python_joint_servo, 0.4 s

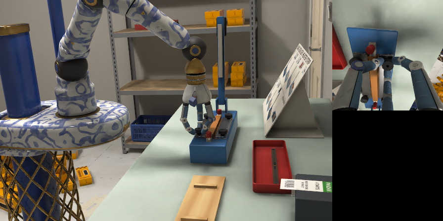R joints 42 41 42 103 -34 50 -138, 519 -83 958, 0 1 -100, -90 43 0, 20, tips 0 -18 146, 16 9 146, -16 8 147. Torso joints 595. Base. Camera 763 -1236 1367, -28 92 -28, 96 27 -7
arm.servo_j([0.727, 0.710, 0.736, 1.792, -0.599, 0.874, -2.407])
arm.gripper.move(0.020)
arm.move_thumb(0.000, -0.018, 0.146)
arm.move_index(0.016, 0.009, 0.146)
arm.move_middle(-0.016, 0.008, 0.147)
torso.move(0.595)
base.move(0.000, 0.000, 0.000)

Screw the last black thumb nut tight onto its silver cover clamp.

arm.servo_j([0.619, 0.658, 0.579, 1.796, -0.469, 0.822, -1.853])
arm.gripper.move(0.005)
arm.move_thumb(0.000, -0.003, 0.139)
arm.move_index(0.004, -0.002, 0.139)
arm.move_middle(-0.004, -0.002, 0.139)
